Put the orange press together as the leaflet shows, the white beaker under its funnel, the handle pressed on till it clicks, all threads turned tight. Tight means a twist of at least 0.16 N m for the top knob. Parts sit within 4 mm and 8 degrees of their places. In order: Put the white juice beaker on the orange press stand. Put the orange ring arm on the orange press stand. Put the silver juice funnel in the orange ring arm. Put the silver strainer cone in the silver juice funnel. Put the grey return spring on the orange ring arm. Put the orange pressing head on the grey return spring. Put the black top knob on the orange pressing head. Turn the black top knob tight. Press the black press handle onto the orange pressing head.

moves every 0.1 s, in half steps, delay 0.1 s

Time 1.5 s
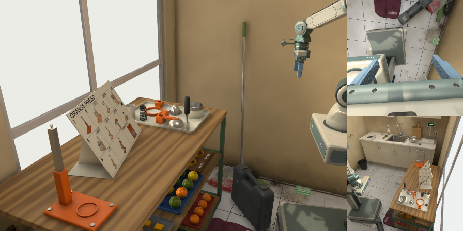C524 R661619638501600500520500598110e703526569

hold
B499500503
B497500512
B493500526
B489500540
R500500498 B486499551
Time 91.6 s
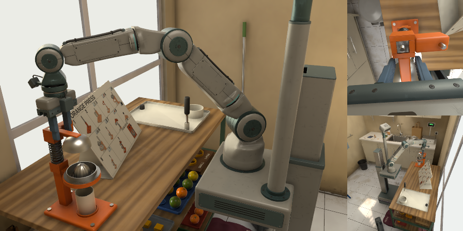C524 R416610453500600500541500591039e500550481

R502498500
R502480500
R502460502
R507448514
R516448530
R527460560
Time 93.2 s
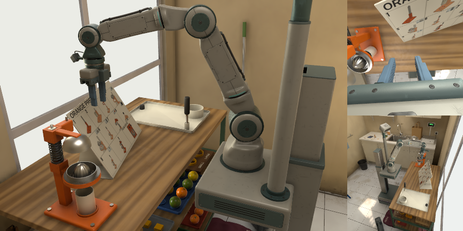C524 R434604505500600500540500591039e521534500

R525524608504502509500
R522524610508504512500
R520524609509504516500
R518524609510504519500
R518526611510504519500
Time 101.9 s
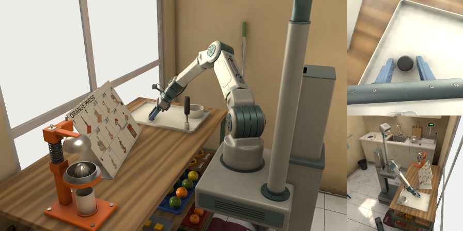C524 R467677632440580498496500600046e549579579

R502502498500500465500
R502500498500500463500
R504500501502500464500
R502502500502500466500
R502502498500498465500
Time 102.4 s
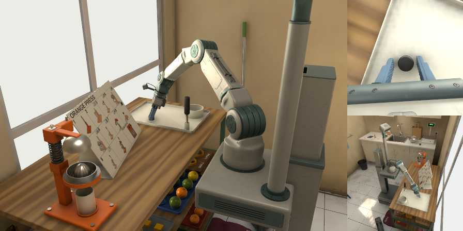C524 R468676632470595499496500600046e527575571

R504502499500498465500
R502502500501500467500
R500500500502500474500
R500502500502500482500
R500502500500500490500
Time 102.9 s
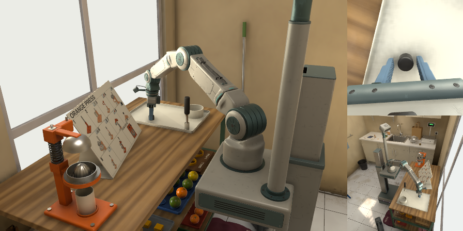C524 R468676632497600500496500600046e514581567

hold
hold
hold
R500500500500500500480
hold
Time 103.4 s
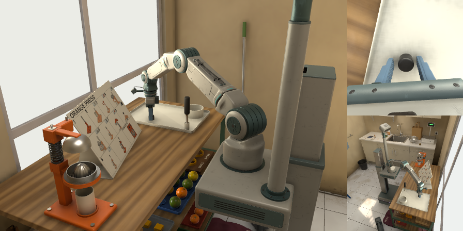C524 R468677632500600500496500600046e513582566

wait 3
R500500500500500500494
hold
hold
R500482498
R499460496
R492436480
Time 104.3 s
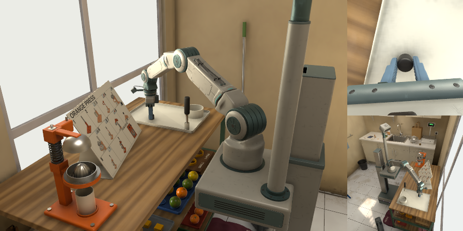C524 R468674632500600500496500600031e513581566

R485422460
R477420437500498500500
R474424424
R472432418
R469436413498498500500
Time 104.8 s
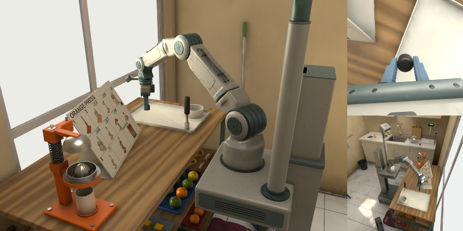C524 R462653616500600501495499600031e515562553

R469442409
R468444408500496498500
R468446408
R466448406498498500500
R468450407498498500500
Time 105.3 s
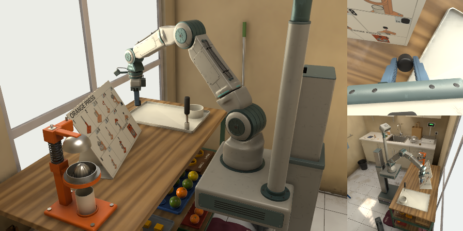C524 R455640594500600501493499600031e515551540

R468452405
R466454404500496500500
R466456404
R466456404
R466456404498498500500
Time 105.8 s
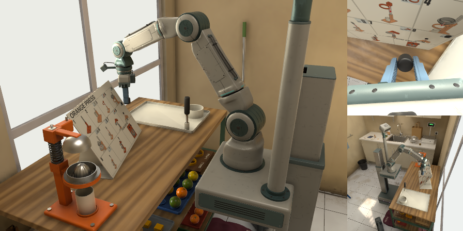C524 R445626566500600501491499600031e517541523

R466458404498496500500
R466460404500496500500
R465460402500496500500
R465460400
R465460402498498500500
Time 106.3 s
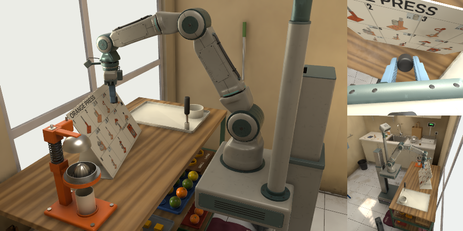C524 R436615539500600501488499599031e518538513

R465462402498496500500
R465464402
R465466400500498500500
R465466400500498500500
R465466400500496500500
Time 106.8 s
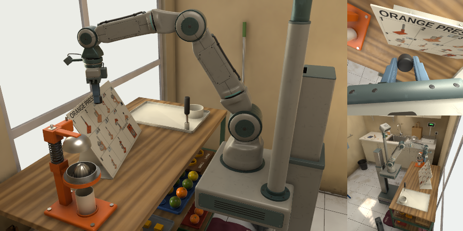C524 R427605513500600501486500599031e514539504

R465468402
R465470400500498500500
R465470400500498500500
R463472399500496500500
R463474399
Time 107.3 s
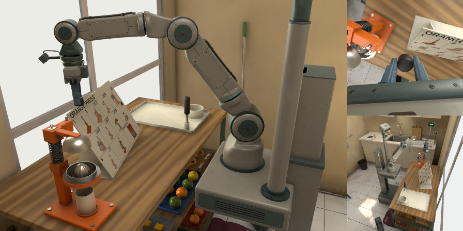C524 R418598489500600501483499599031e507543497

R464478397498498500500
R465482400
R466490406
R474500424
R481512447
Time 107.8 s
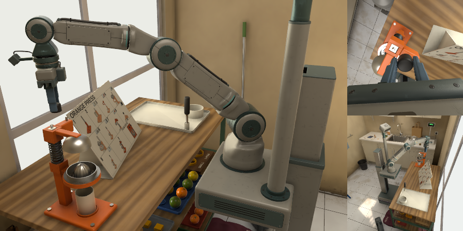C524 R409593461500600501482500598031e490560481

R492520473500500500500
R495526493
R500516500
hold
hold
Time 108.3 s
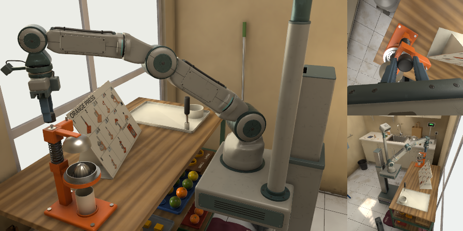C524 R407598457500600501482500598031e489562480

hold
R500512500
R500522500
R500522500
R500518500
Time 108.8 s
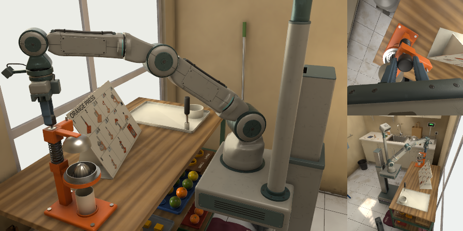C524 R407601457500600500482500598031e490560480

hold
hold
R500498502
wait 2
R500502502
R500506502498506502500
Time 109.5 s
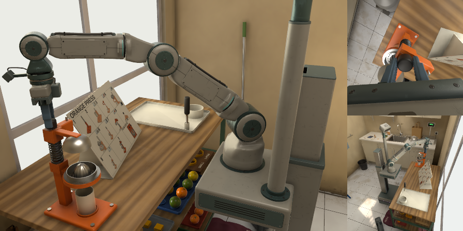C524 R407603457501600501482499598031e490560480

R498506502498544500500
R498506502500586498500
R498506502500606498500
R498506500500610498500
R498506500500612498500
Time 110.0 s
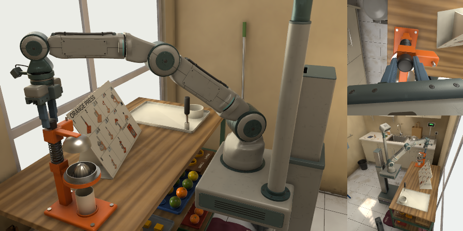C524 R407603457500600500542500591031e491559479

R498506500500612498500
R496506499500612498500
R496506499500612498500
R496506499500612498500
R494506499500612498500
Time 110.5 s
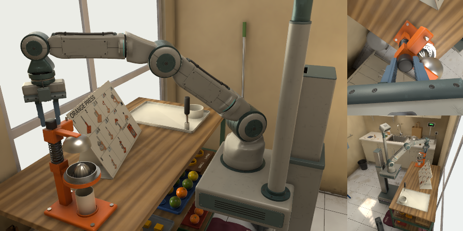C524 R408603457500600500599500512031e492559476

R494506499500612498500
R492506498500612498500
R492506498500612500500
R490506498500604500511
R490506498500566500500
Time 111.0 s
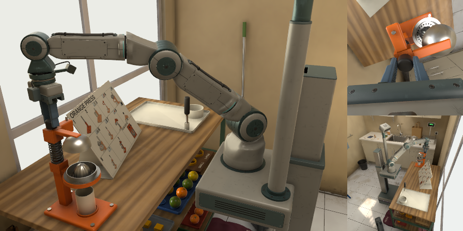C524 R408603457500600500563500422036e493559473

R497504497500518500500
R502496500500458502500
R502498500500412502500
R500500500500392502500
R500500500500388502500
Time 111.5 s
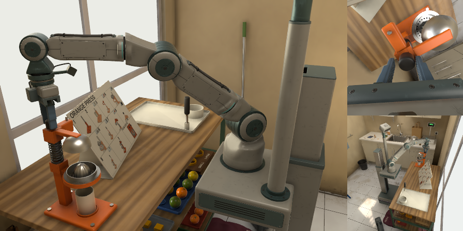C524 R407603457500600500572500431042e492560473

R500498500500386502500
R500500500500386502500
R502500500500388502500
R502498500500388502500
R500500500500388502500
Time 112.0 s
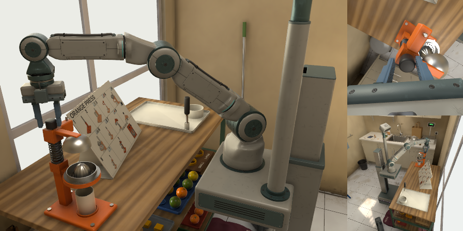C524 R407603457500600500596500527042e492559476

R500500500500388502500
R500500500500388502500
R500498502500386502500
R500500500500386502500
R502500500502388502500
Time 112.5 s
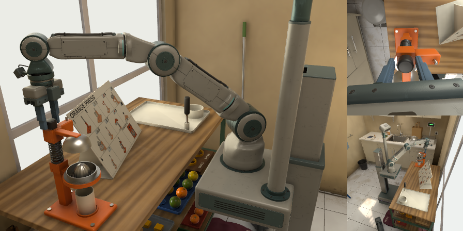C524 R407603457500600500515500599042e491560480

R502500500502388502500
R500500500500388502500
R500500500500388502500
R500498500500388502500
R502498500500388502500
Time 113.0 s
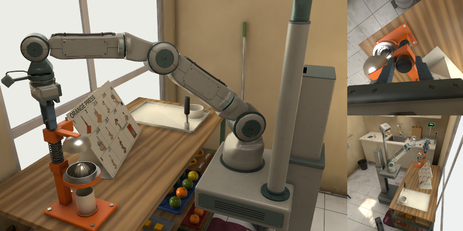C524 R407604457500600500429500571042e490560483

R500500500500388502500
R500500500500386502500
R500500500500386502500
R500500502500388502500
R500500502500388502500
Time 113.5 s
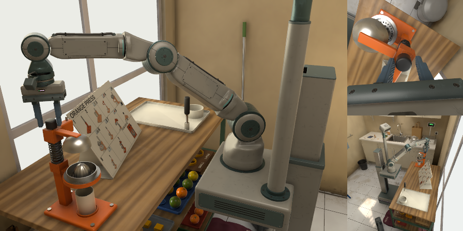C524 R407603457500600500403500475042e489561486

R500500500500388502500
R500500500500396502484
R502500500500434502500
R502500500500474502500
hold
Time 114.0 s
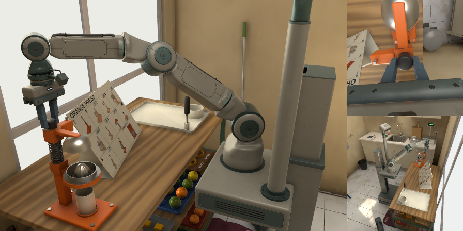C524 R407603457500600500459500409031e488562488

R500500498500508500500
R500500498500548498494
R500500498500588498500
R500500498500610498500
R500500498500614498500
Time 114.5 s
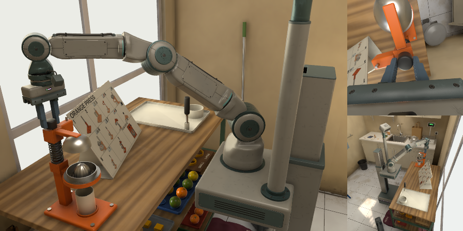C524 R407603457500600500427500432031e489561487

R499500496500614498500
R497500495500614498500
R497500495500614498500
R495500495498616498500
R493500494498616498500
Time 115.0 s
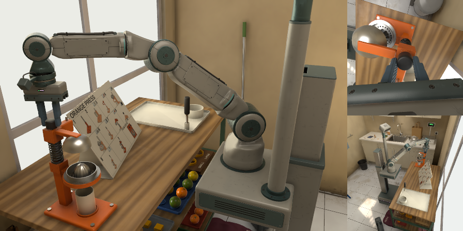C524 R408603458500600501402500518031e490559484

R491500496498614498500
R491500496500614500500
R489500495500616500500
R488500497500616500500
R488500497500614502500
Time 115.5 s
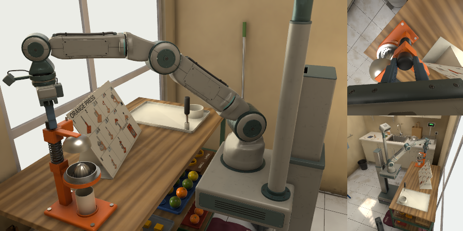C524 R409603457502600501476500597031e491560480

R488500499500614502500
R487500501502616502500
R487500503502616502500
R488500506502616500500
R488500506502616500500
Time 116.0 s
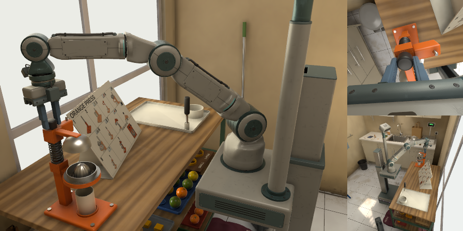C524 R409603456501600499564500577031e492559478

R490500508502614500500
R490500508502614500500
R492498508502616498500
R492498508502616498500
R494498509502616498500
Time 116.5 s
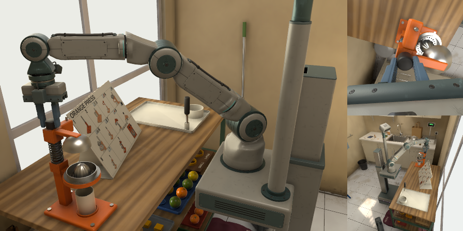C524 R408604456500600499599500484031e492559475

R496498509502614498500
R496498507503608497500
R497498505500570498500
hold
R499498506500506500500
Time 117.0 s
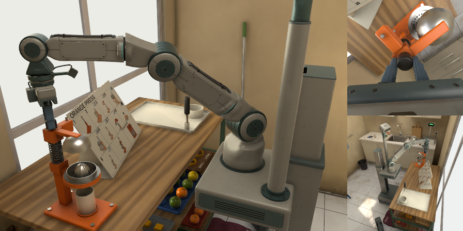C524 R407604456500600500547500412031e493560471

hold
hold
R500500502500500500500
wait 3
R500500502500500500511
hold
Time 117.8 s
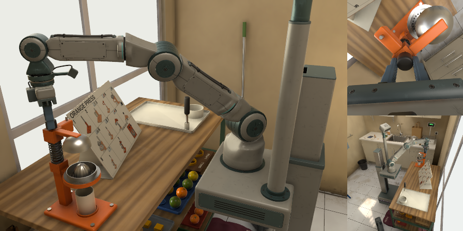C524 R407604456500600500547500412031e493560471

hold
hold
R500498500500498500500
R500498502500466500500
R500498502500424502500
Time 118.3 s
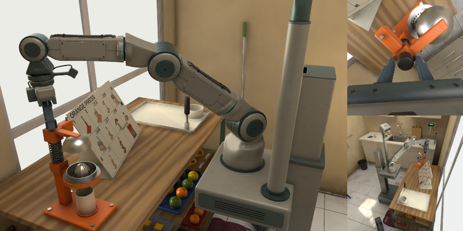C524 R407603456500600500550500413042e493560471

R500498502500400502500
R502498500500396502500
R500500500500394502500
R500500502500394502500
R500500500500394502500
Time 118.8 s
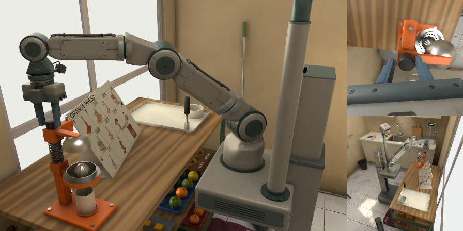C524 R407603457500600500600500496042e492559475

R500500500500396502500
R502498500500396502500
R500498500500394502500
R500500500500394502500
R500502500500394502500
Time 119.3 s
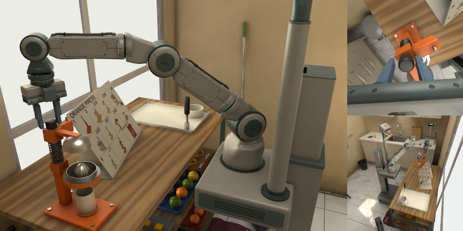C524 R407603457500600499560500580042e491559478

R502500502502394502500
R502498500502394502500
R500500498500396502500
R500500500500396500500
R500500502500394500500
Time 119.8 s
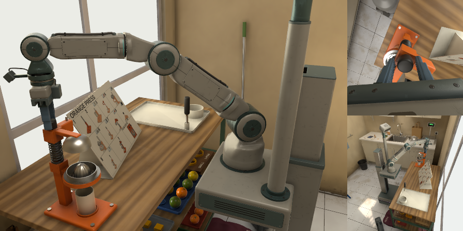C524 R407603457500600500467500595042e490560481

R500500500500394502500
R500500500500394502500
R502498500500396502500
R500500500500396502500
R500500500500394502500
